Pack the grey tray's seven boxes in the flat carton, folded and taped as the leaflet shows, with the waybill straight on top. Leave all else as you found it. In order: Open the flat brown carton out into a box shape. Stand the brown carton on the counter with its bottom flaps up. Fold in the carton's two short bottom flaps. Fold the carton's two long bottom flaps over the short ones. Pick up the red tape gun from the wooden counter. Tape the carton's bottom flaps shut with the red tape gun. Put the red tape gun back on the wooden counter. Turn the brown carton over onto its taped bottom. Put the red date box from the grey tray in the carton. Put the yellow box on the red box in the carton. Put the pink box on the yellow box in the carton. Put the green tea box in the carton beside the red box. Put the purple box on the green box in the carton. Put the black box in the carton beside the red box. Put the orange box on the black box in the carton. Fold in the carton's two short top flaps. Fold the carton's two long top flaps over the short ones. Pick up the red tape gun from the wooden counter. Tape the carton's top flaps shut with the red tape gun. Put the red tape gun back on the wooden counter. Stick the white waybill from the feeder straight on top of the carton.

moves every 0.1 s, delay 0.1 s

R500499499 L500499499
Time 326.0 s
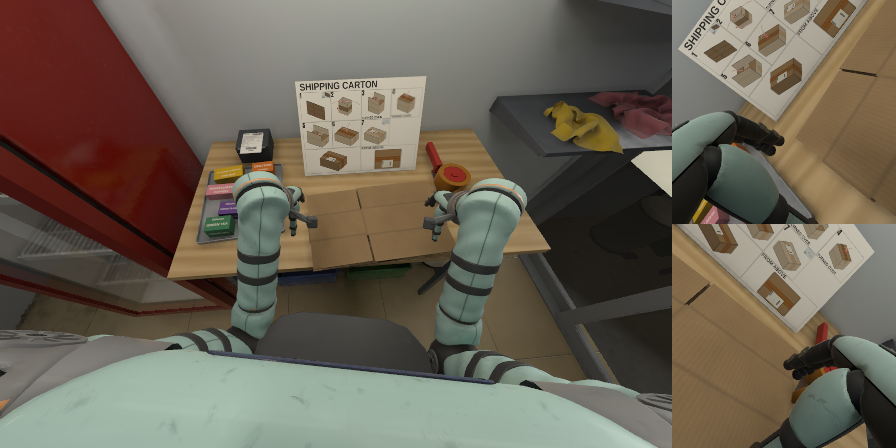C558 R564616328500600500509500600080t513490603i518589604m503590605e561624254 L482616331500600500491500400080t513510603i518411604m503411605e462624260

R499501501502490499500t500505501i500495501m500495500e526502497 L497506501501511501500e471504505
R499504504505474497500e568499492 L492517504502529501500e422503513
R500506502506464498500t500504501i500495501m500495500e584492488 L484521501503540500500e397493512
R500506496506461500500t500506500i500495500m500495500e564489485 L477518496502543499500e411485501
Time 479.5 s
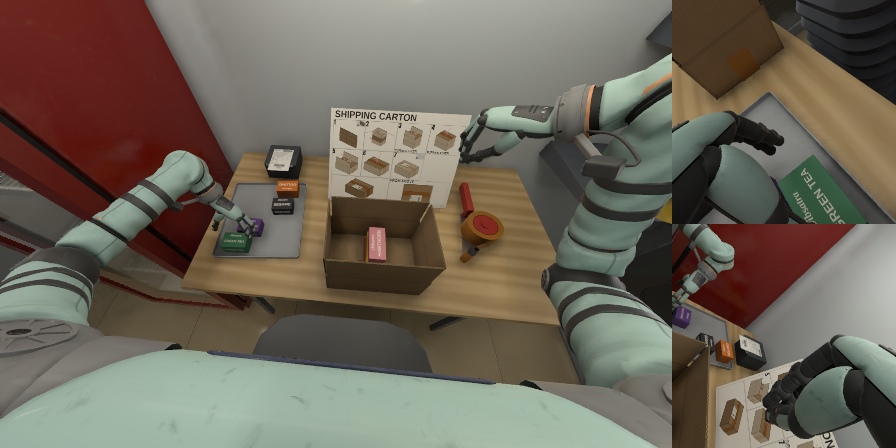C557 R562567329480597517426474562000t510535604i518541605m503542605e608595281 L429643337477595478403479510080t513511603i518411604m504410605e394589284

hold
hold
hold
L500516499
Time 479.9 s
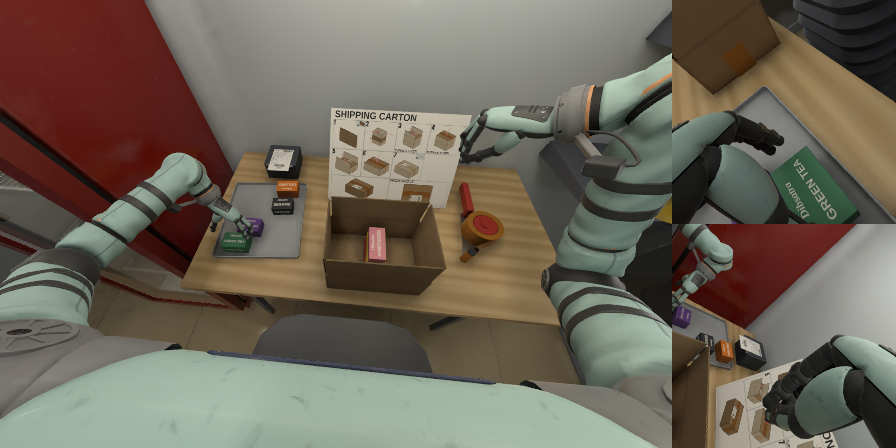C557 R562567329480597517426474562000t510535604i518541605m503542605e608595281 L428644337477595478403478510080t513511603i518411604m504410605e394590283

L500532499
L500529499
L500518499
L500508499
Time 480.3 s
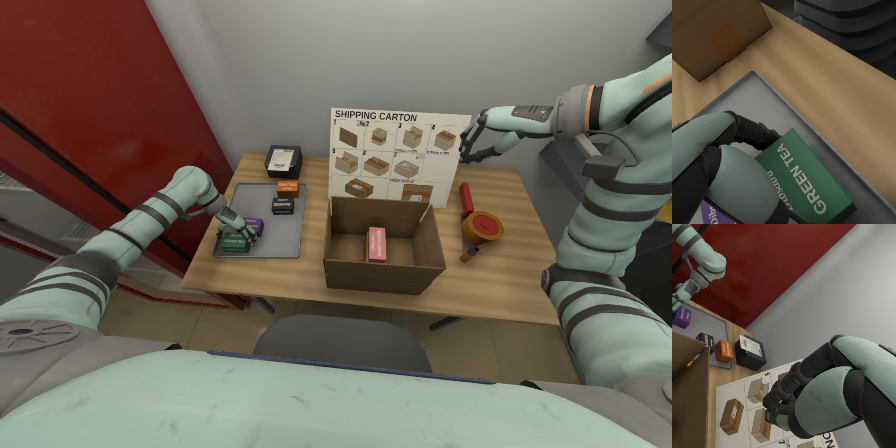C557 R562567329480597517426474562000t510535604i518541605m503542605e608595281 L428655337477595477403479510080t513511603i518411604m504410605e398595283

hold
hold
hold
Lt500492501i500503501m500503500
Lt500490501i500505501m500505500
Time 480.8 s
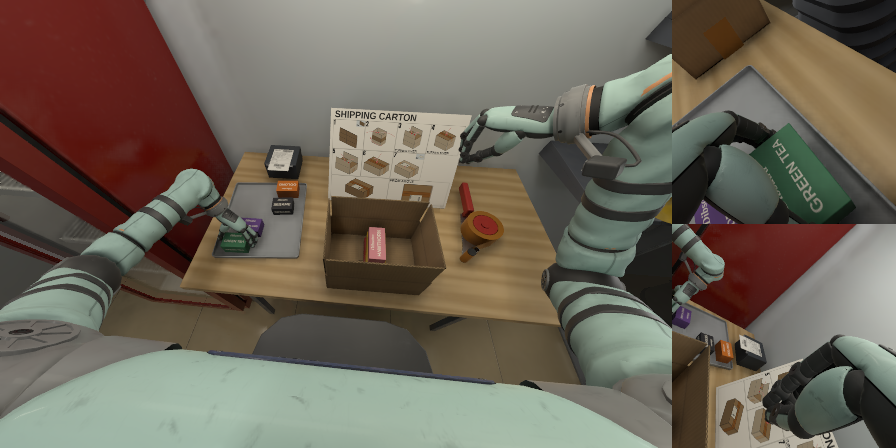C557 R562567329480597517426474562000t510535604i518541605m503542605e608595281 L428657337477595478403478510080t513511603i518411604m504410605e398596283

Lt500491501m500505500
Lt500498501i500501500m500505500
L501498499t500497501i500502501m500501501
Lt500490501i500506501m500503500
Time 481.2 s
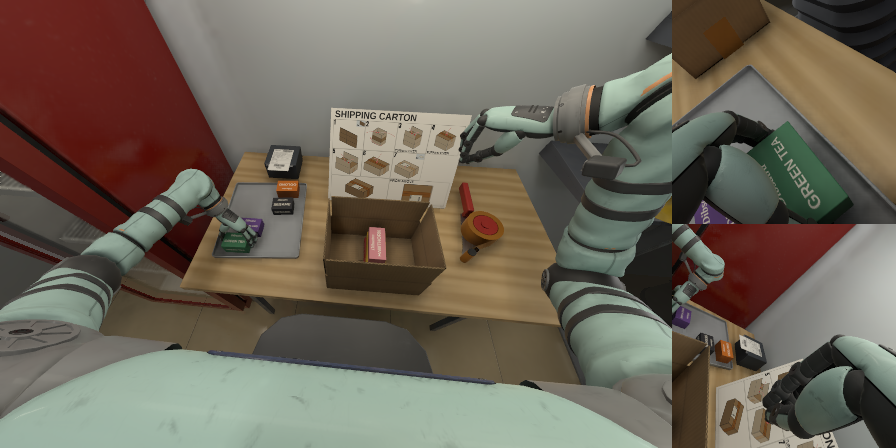C557 R562567329480597517426474562000t510535604i518541605m503542605e608595281 L428657337477595478403478510077t513504604i518414605m504414605e399596283

Lt500482501i500511502m500504500
Lt500478500i500513502m500506500
Lm500507500
Lt501482501m500507501
Li499513503
hold
L500495499
L501477499
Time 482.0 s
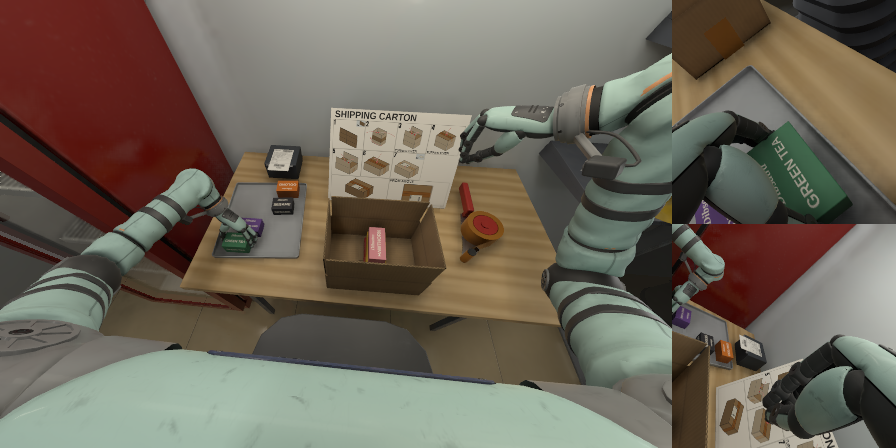C557 R562567329480597517426474562000t510535604i518541605m503542605e608595281 L428657337477595478403479510074t513501604i518415605m504415605e398596283

L504457499500499500500
L516449497500494500500
L531450496500489500500
L542454495499485500500e497487507
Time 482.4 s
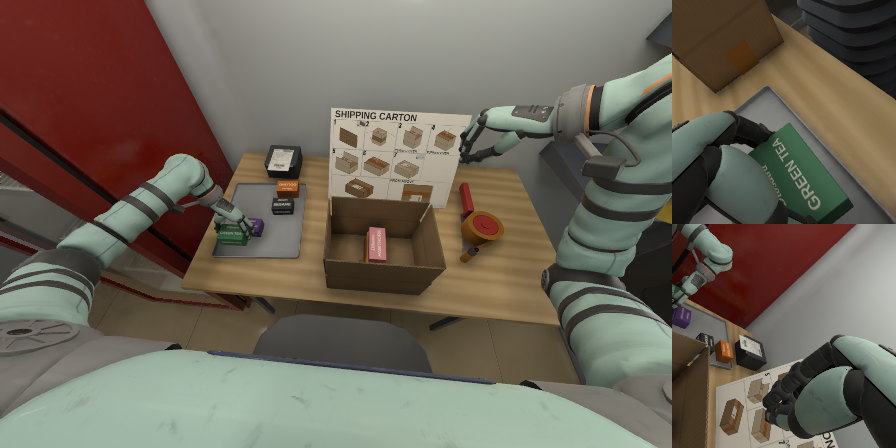C557 R562567329480597517426474562000t510535604i518541605m503542605e608595281 L432642336477595477403478506074t513502604i518416606m504416606e393589283

L548458494499483500500
L552459494500482499500
L552459495500481499500
L551458494500481499500
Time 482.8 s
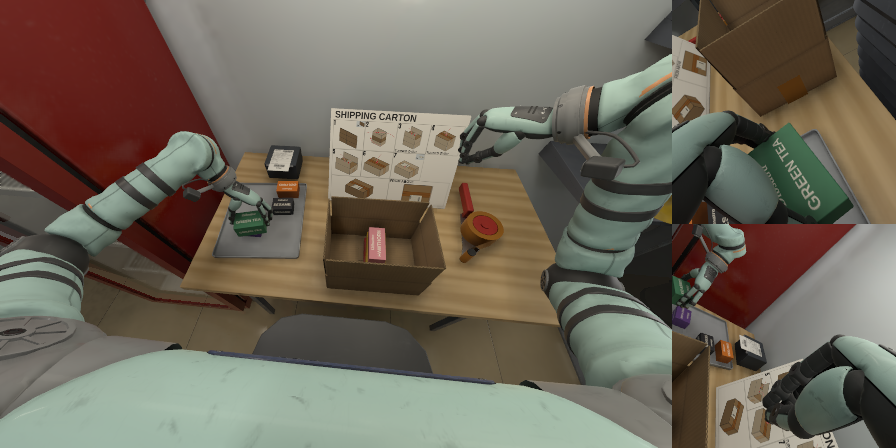C557 R562567329480597517426474562000t510535604i518541605m503542605e607595281 L449626335481594473404477486074t513502604i518416606m504416606e393583288

L551459494500481498500e514489523
L553461494500481498500e519489526
L555465493500481499500e524487530
L558474492500480499500e531489531
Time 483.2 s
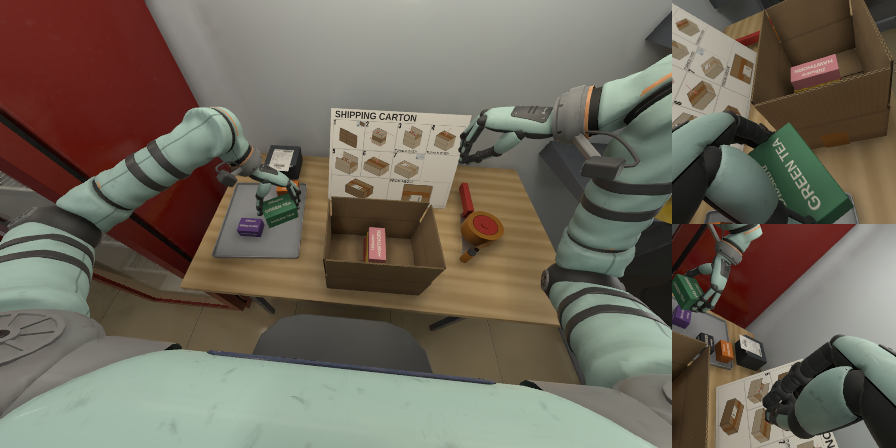C557 R562567329480597517426474562000t510535604i518541605m503542605e608595281 L471609333490595469412478459074t513502604i518416606m504416606e398577298

L562484492500478499500e537494530
L564491492500477499500t502480501i499512502m500505500e545495529
L564495492500477498500e551497526
L564497492501477498500e555495523
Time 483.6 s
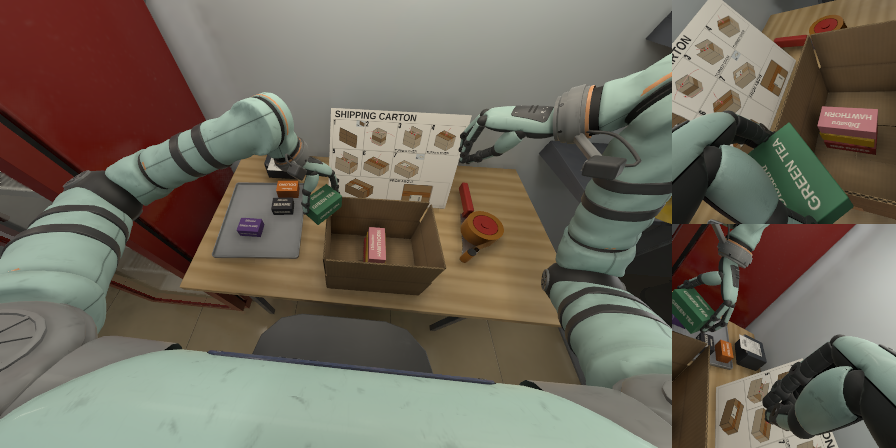C557 R562567329480597517426474562000t510535604i518541605m503542605e607595281 L501600330501594467432477431074t513502604i518416606m504416606e415573311

L564497491501477499500e561489521
L563497491501477499500e565488515
L563499492501477499500e568489508
L561505492501478499500
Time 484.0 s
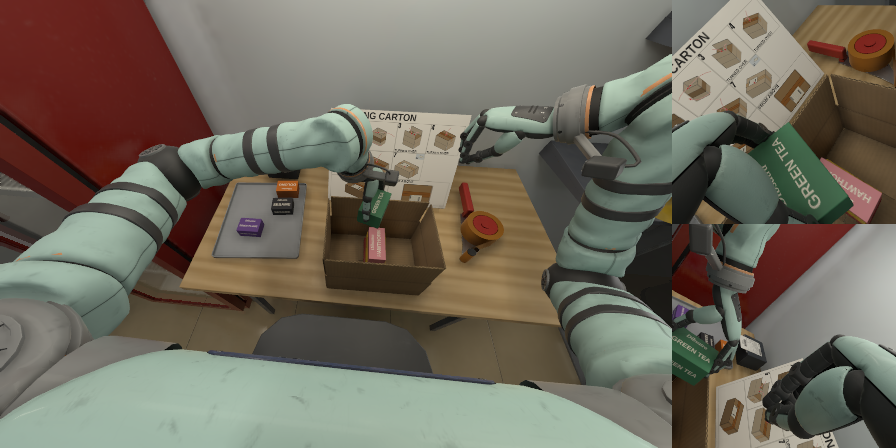C557 R562567329480597517426474562000t510535604i518541605m503542605e607595281 L529599327513594470459477411073t513502604i517416606m504416605e441569320

L554515492501480499500
L534533494501487499500
L514549497501494499500
L502557499
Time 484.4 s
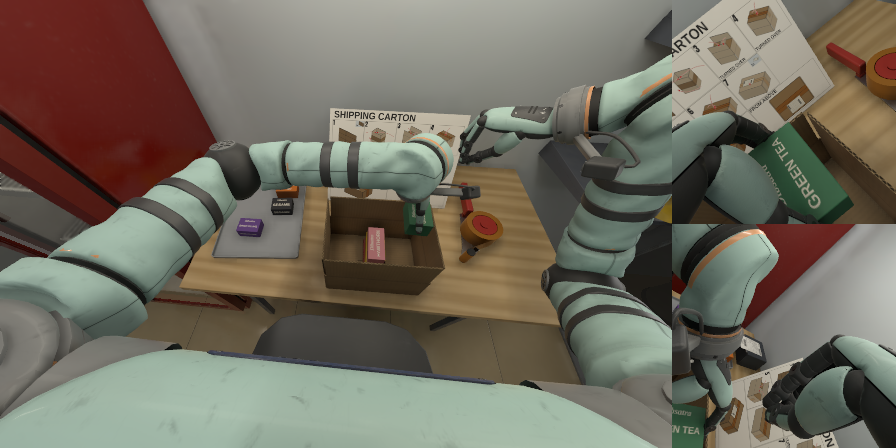C557 R561568329480597517426474562000t510535604i518541605m503542605e606595281 L551608325520595474485477404073t513502604i517416606m504416605e464569319

L498559499
L498559499
L499558498501500499500
L499550499
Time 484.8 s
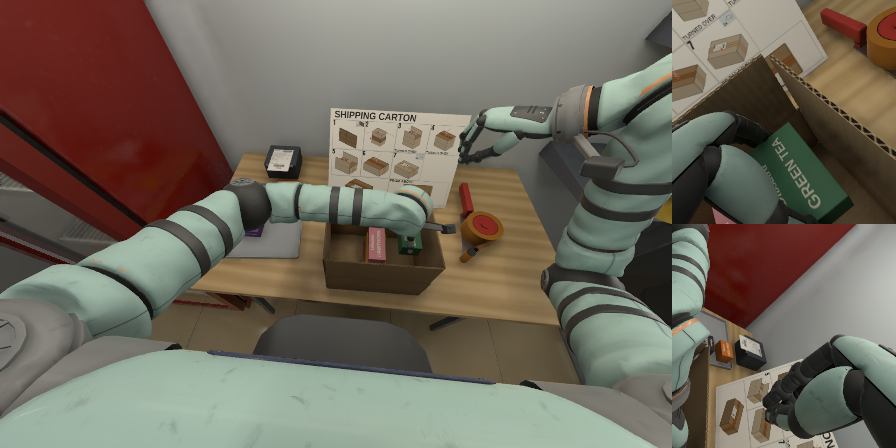C557 R561567329480597517426474562000t510535604i518541605m503542605e607595281 L553634324521595475487477404073t513502604i517416606m504416605e466583313

L499540499
L499529499t500480500i500512502
L498519499
L498509499
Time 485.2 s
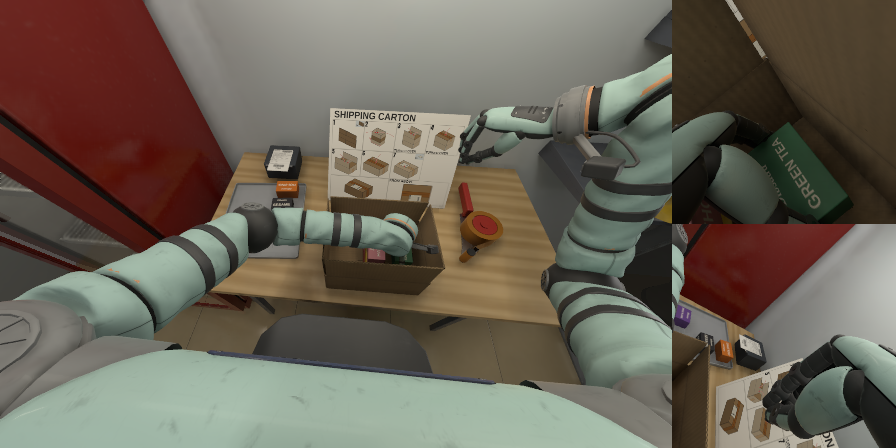C557 R561568329480597517426474562000t510535604i518541605m503542605e607595281 L553652324521595475487478403073t513502604i517416606m504416605e466592307

hold
hold
hold
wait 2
L498498499
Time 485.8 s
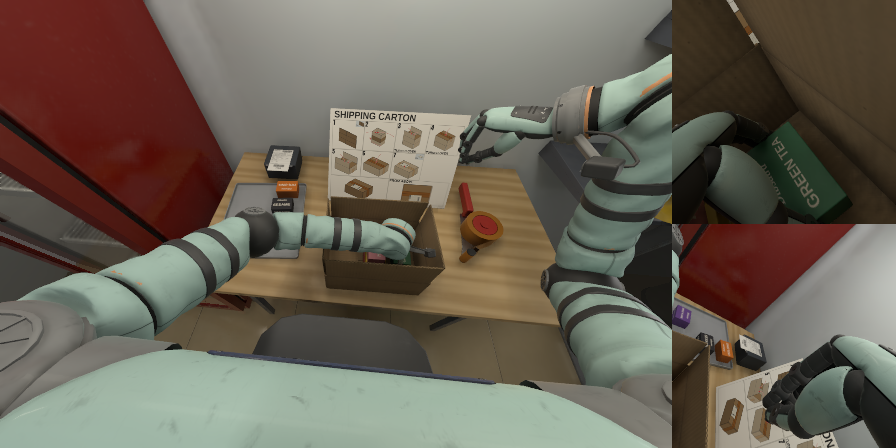C557 R561568329480597517426474562000t510535604i518541605m503542605e607595281 L553655324521595476487478403072t513500604i517415605m504415605e467593306

hold
L498499499
hold
hold
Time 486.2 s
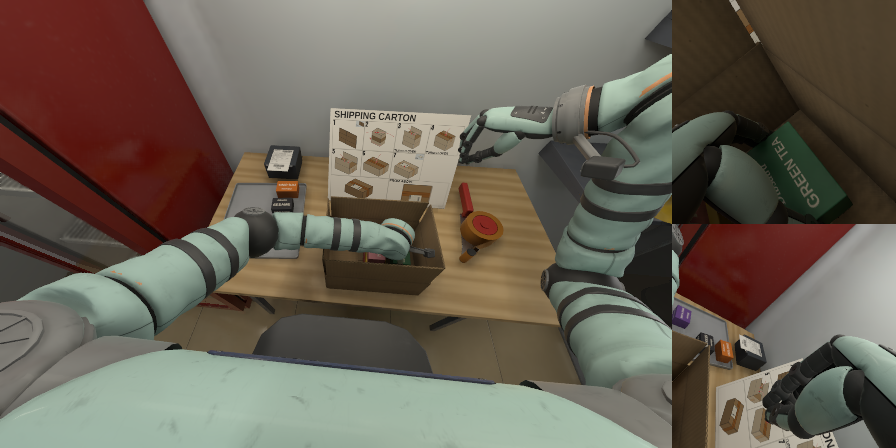C557 R561568329480597517426474562000t510535604i518541605m503542605e607595281 L552655324521595476487478403072t513500604i518415605m504415605e466593306

Lt500487501i500509502m500505501
Lt500496500i500503500m500502500
Lt500501500i500499500m500499500
Lt500501500i500499500m500499500
Lt500502500i500499500m500499500
Lt500502500i500499500m500498500
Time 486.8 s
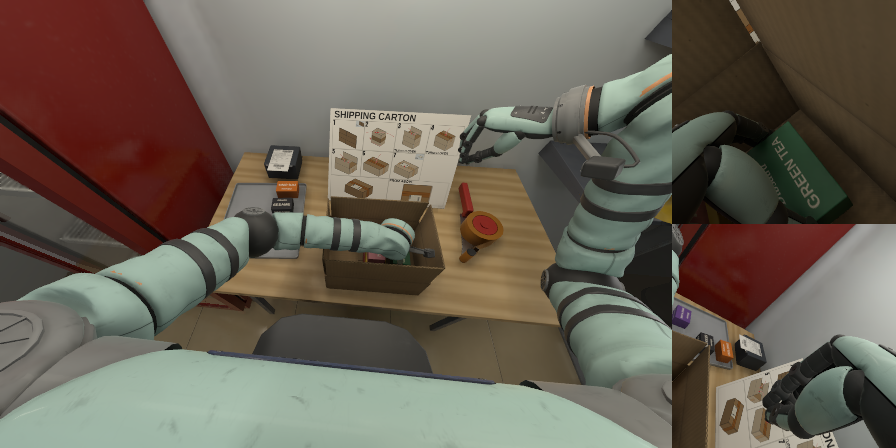C557 R561568329480597517426474562000t510535604i518541605m503542605e607595281 L552655324521595476487478403078t513503604i518412605m504413605e466593306

Lt500505500i500499500m500497500
Lt500508499i500499500
hold
Lt500502499
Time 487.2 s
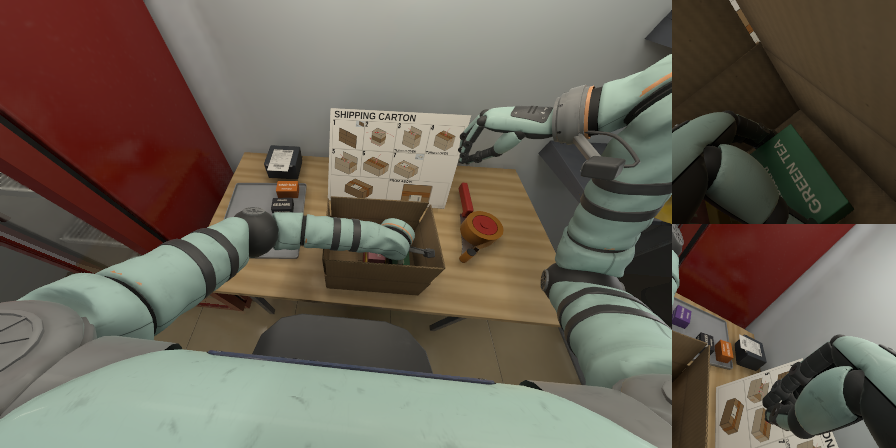C557 R561568329480597517426474562000t510535604i518541605m503542605e607595281 L552655324521595476487478403080t513508604i518411604m504411605e466593306

hold
hold
L499495499
L499476499e498489509
L499456500e496481514
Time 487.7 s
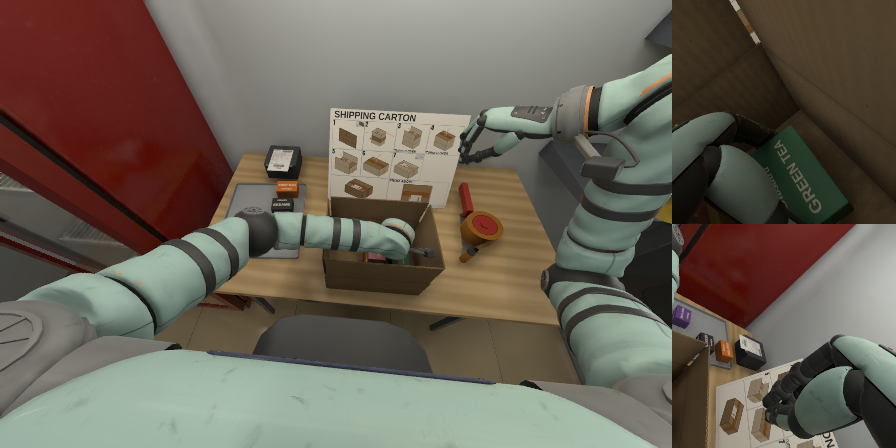C557 R561568329480597517426474562000t510535604i518541605m503542605e607595281 L552655324521595476487478403080t513510603i518411604m504410605e466593307

L499444500e497477516
L499437499e498472516
L499434498e501469515
L496435499500501500500e499467515
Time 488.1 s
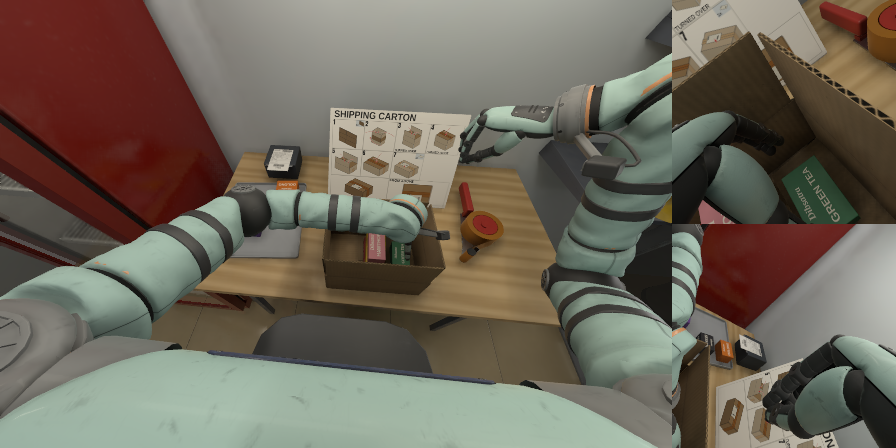C557 R561567329480597517426474562000t510535604i518541605m503542605e607595281 L552635324522595476487479403080t513510603i518411604m504410605e464583313

L483444503500506500500m500501500
L466456507500513500500
L450475511500519500500
L440491513500523500500
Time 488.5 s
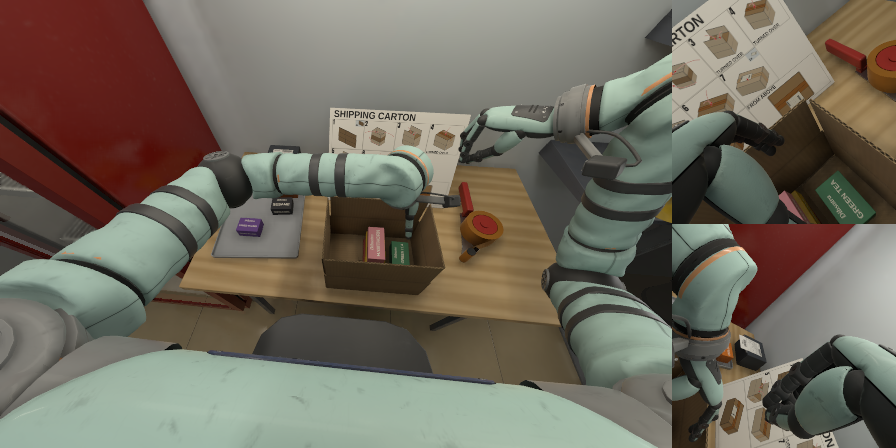C557 R561567329480597517426474562000t510535604i518541605m503542605e607595282 L547610326521595475480479404080t513510603i518411604m504411605e456571320

L436498514500524500500e435510491
L436499514501524500500e438510485
L438499513501524500500e442505481
L438500513500524500500e447502478
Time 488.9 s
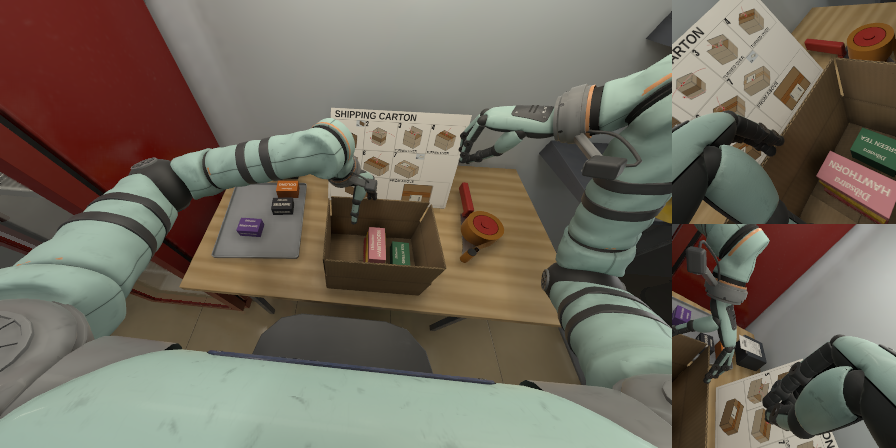C557 R562567328480597517426474562000t510535604i518541605m503542605e608595281 L519606332511595471446481418080t513510603i518411604m504411605e428574316

L437500514500524500500e454500477
L438503514501524500500e461500477
L440511514501523500500e469503478
L444519513500522500500e477506480
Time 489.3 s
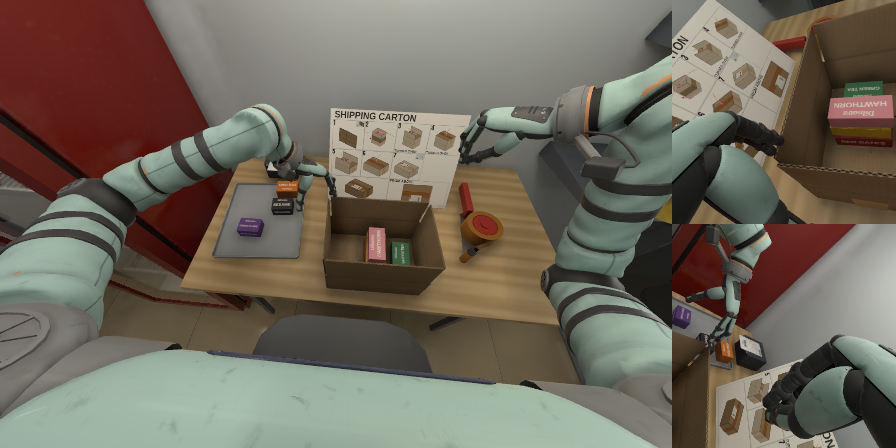C557 R562568329480597517426474562000t510535604i518541605m503542605e607595281 L491607339501596470420483443080t513510603i518411604m504411605e407575306

L448527511500520500500e485510483
L452533510501518500500
L454536509501518501500
L455535509501518501500
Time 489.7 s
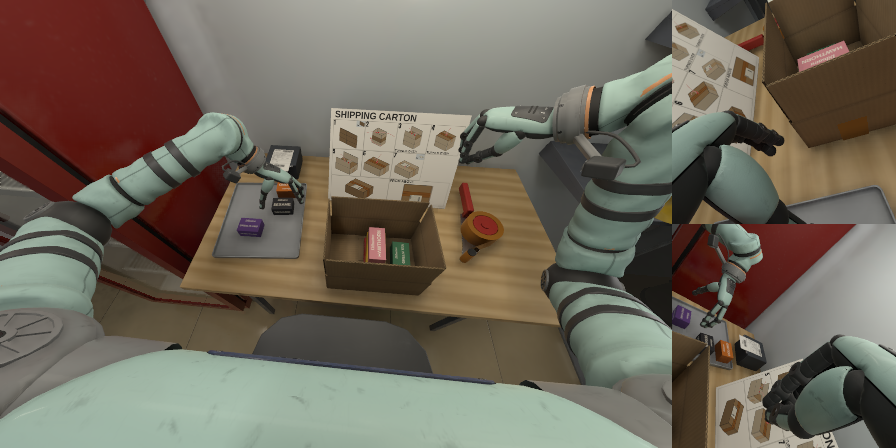C557 R562567329480597517426474562000t510535604i518541605m503542605e608595281 L471617343494596472407484466080t513510603i518411604m504411605e399579298

L455535510501517500500
L455535510501517500500
L454535509501518501500
L458533508501517501500
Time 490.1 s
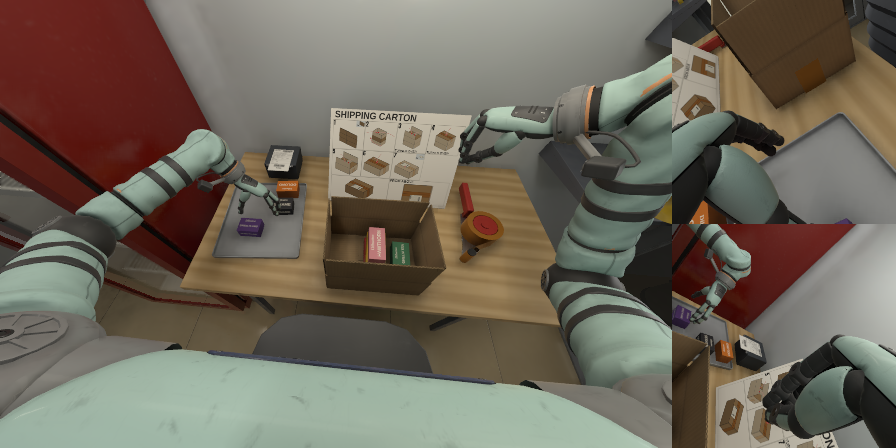C557 R562567329480597517426474562000t510535604i518541605m503542605e608595281 L447635349487596476401485495080t513510603i518411604m504411605e400584295

L474520505501510501500
hold
hold
hold
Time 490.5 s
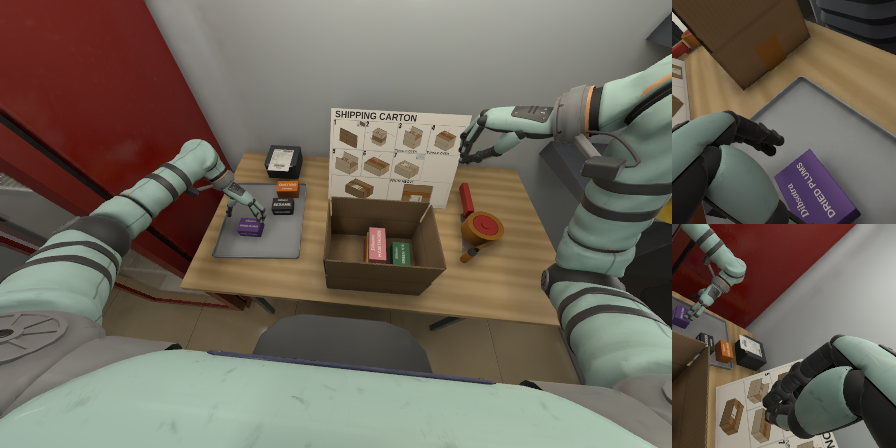C557 R562567329480597517426474562000t510535604i518541605m503542605e608595281 L436645351484596479402486511080t513510603i518411604m504411605e403586297

hold
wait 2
L501499499
hold
L501498499
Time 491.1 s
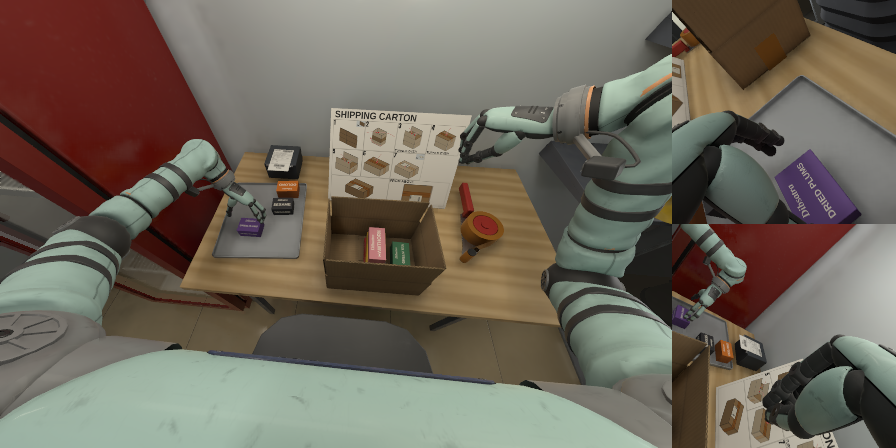C557 R562567329480597517426474562000t510535604i518541605m503542605e608595281 L436645351483596479402485511080t513510603i518411604m504411605e403586297

hold
hold
L500516499
L500532499
L500528499
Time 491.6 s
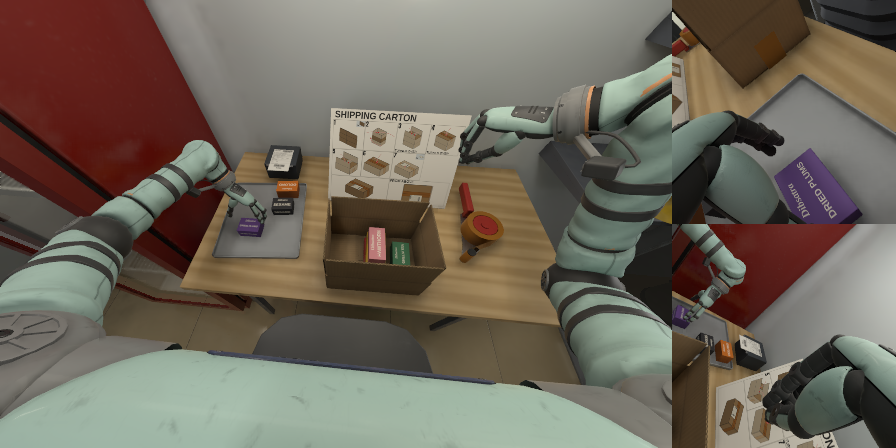C557 R562567329480597517426474562000t510535604i518541605m503542605e608595281 L436648352483596479402485511080t513510603i518411604m504411605e405588297

L500518499
L500508499
hold
hold
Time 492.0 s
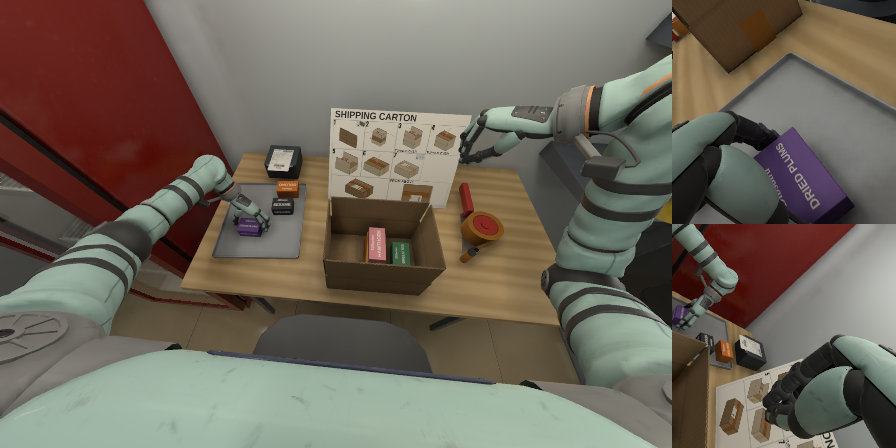C557 R562567329480597517426474562000t510535604i518541605m503542605e607595281 L436657351483596479402485511080t513510603i518411604m504411605e409591298

hold
Lt500491502i500503501m500503500
Lt500489502i500505501m500505500
Lm500505500
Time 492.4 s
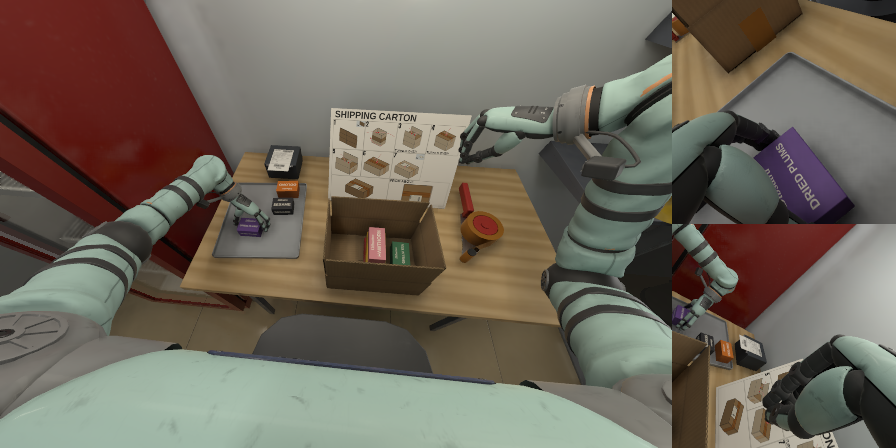C557 R562567329480597517426474562000t510535604i518541605m503542605e608595281 L436657352483596479402485511080t513509603i518411604m504412605e409591298

Lt500494500i500505500m500505500
Lt500501500i500505500m500505500
Li500505500m500505500
Lt500495500i500502500m500501500
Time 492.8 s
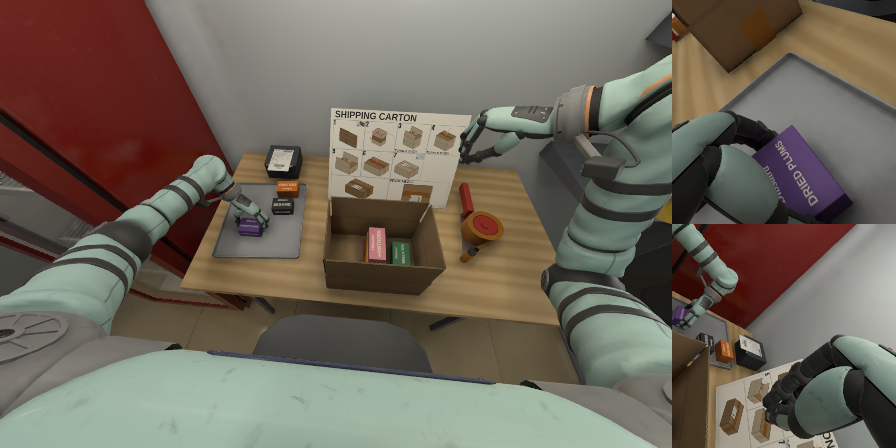C557 R562567329480597517426474562000t510535604i518541605m503542605e607595281 L436657352483596479402485511070t513502604i518418605m504418605e409591298

Lt500485501i500504501
Lt501478500i500507501m500502500
Li500510502m500505500
Li500513501m500508500
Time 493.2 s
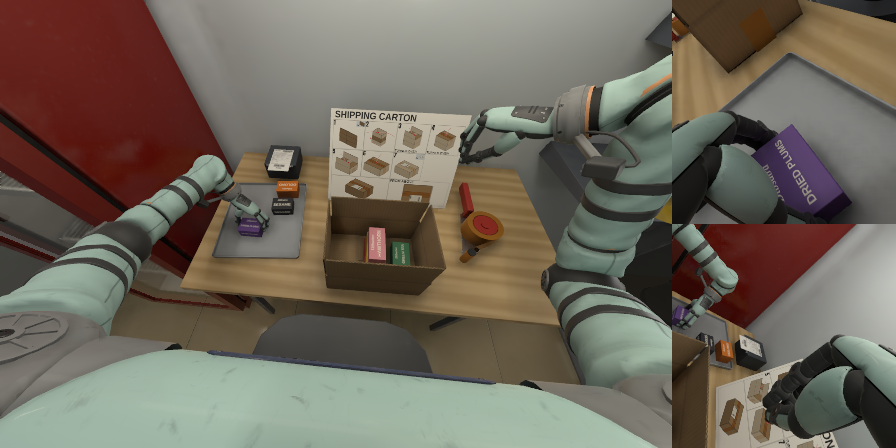C557 R562567329480597517426474562000t510535604i518541605m503542605e608595281 L436657352483596479402485511066t513497605i518418605m504417605e409591298

hold
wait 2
L500495499
L501477498
L504456498500499500500
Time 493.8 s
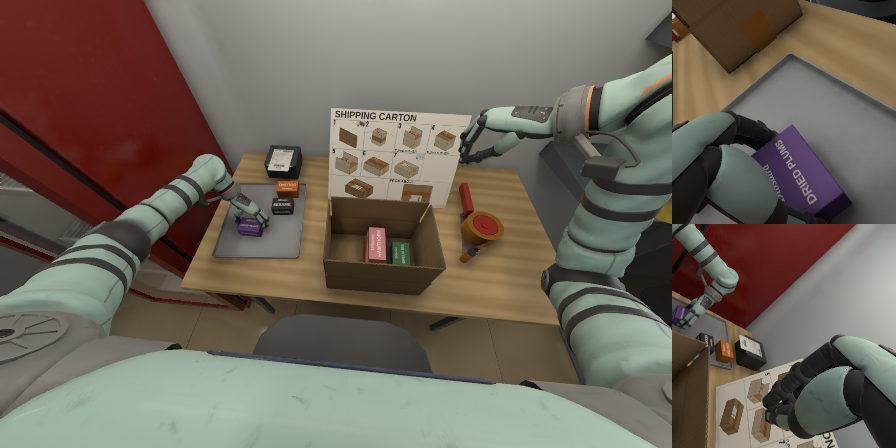C557 R562567329480597517426474562000t510535604i518541605m503542605e607595281 L436656351483596479402485511066t513497605i518419605m504418605e409591298

L514449495500494500500
L528449492500489500500
L539452490499485500500
L545455489499482499500
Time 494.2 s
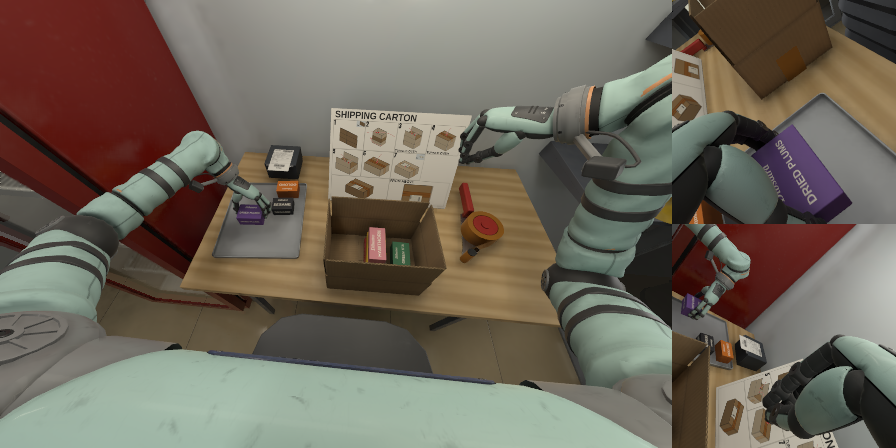C557 R562567329480597517426474562000t510535604i518541605m503542605e608595281 L445634350484596478401484499066t513497605i518419605m504418605e400584296

L547457488499481499500
L548457488499482499500
L548457487500482499500e505488511
L549458487500481499500
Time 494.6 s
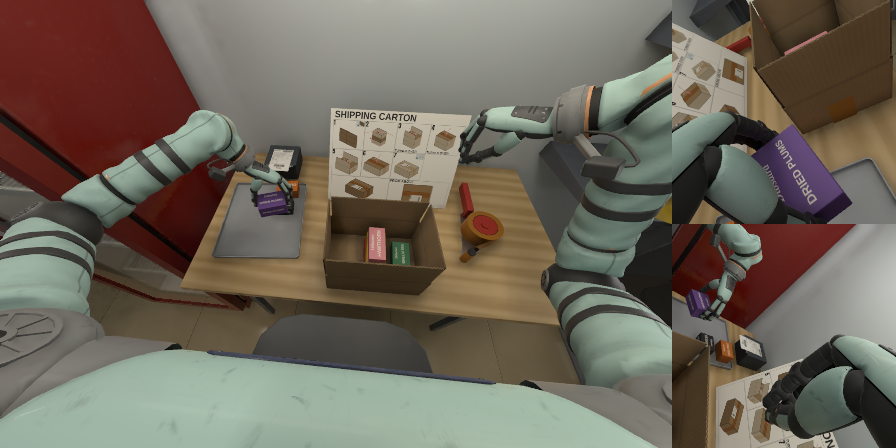C557 R562567329480597517426474562000t510535604i518541605m503542605e607595281 L463618345490596475404484476066t513497605i518419605m504418605e398577297

L551462487500480498500
L554469486500479498500
L558479485500477499500
L561489484500476499500e537497525
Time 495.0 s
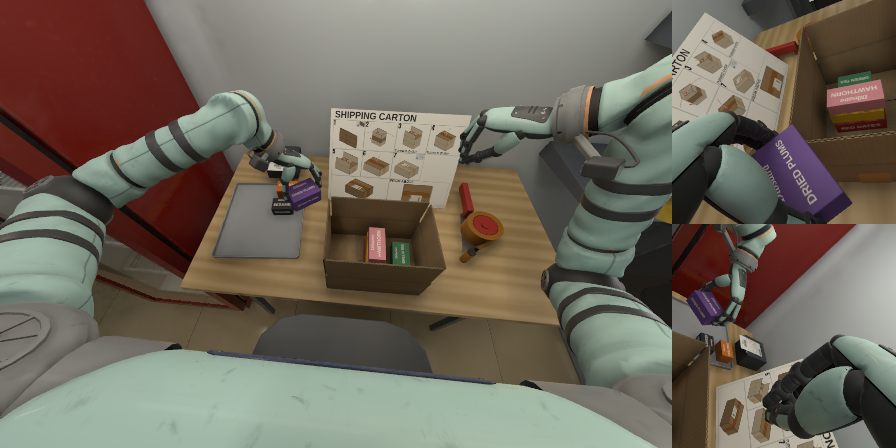C557 R562567329480597517426474562000t510535604i518541605m503542605e607595281 L489602339500596473418484445066t513497605i518419605m504418605e404571305

L563495484500476499500e545500525
L563497484500476499500e551498524
L563497483501476499500e558494522
L562498483501476499500e564491518
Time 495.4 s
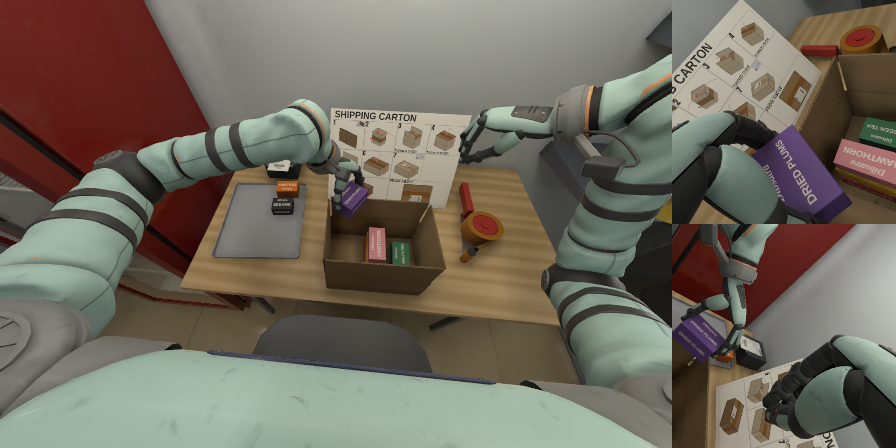C557 R562567329480597517426474562000t510535604i518541605m503542605e607595281 L516600333509596474444484419066t513497605i518419605m504418605e423569316

L562498483501475499500e569488512
L561500483501476499500e571488505
L554511484501479499500e565496497
L543526487501482499500
